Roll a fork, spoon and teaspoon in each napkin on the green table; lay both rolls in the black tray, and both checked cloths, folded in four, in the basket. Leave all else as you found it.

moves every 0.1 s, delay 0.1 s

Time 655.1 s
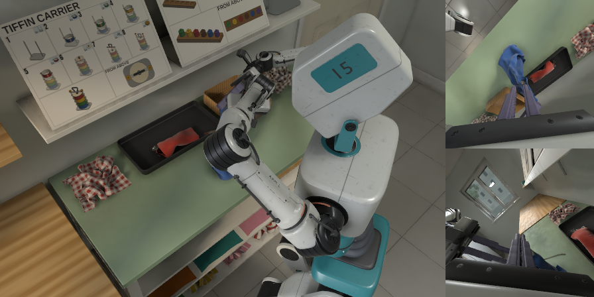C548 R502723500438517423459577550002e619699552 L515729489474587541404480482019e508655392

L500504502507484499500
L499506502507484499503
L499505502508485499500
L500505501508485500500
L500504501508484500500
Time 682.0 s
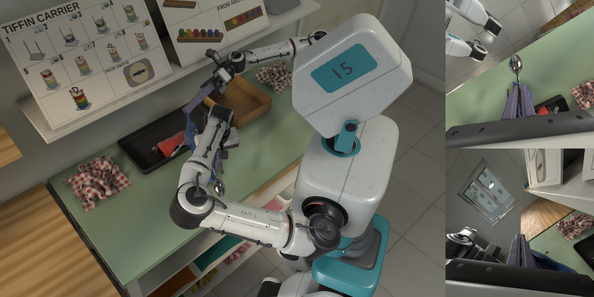C548 R476710481438517424459577550002e590691548 L497748454492599514405497470008e488681371

R506500503 L484503479490513497500e498505497
R506500503 L483505480490514498500e499504499
R505500504 L481507481491515499500
R505500504 L479509482492515501500
R505500503 L478512482492515502500
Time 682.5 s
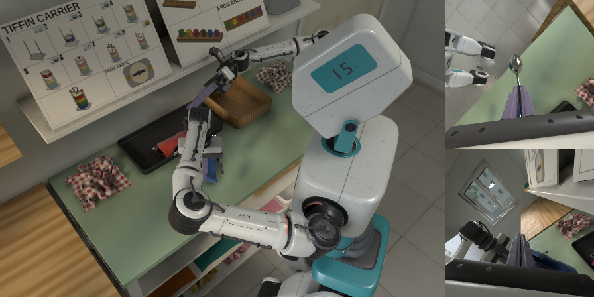C548 R478709483438517423459577550002e594692549 L487751443498600498400498497008e487684369

R506500503 L478513482493516502500
R506500504e506497501 L478513483493516503500
R505500503 L477513483493516503500
R505500503 L477513483493516503500
R505500504 L477513483493516503500
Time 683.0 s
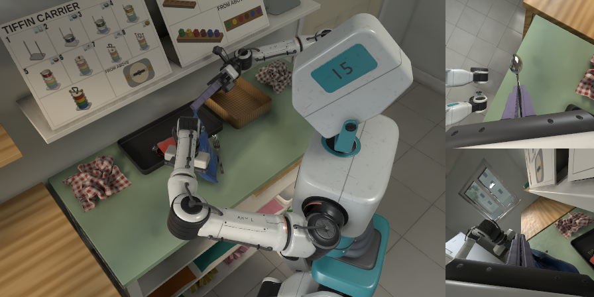C548 R481709485438517423459577550002e597691549 L474759433491599486404495528008e485687368

R506500504 L477512483493516504500e500501496
R506500503 L477512483493515503500
R506500503 L477512484493515503500
R507500504 L477513483493516503500
R508500505 L478513483493516503500
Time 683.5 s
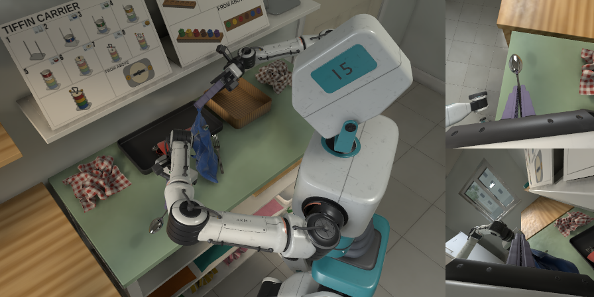C548 R485710487438517423459577550002e600692550 L461766424480595477417496556008e485689366

R509499505 L479512485494514503500
R510500505 L480512487495513503500
R512500506 L484513489496510502500
R512500506 L488514491497507501500
R511500506 L492514494498504501500
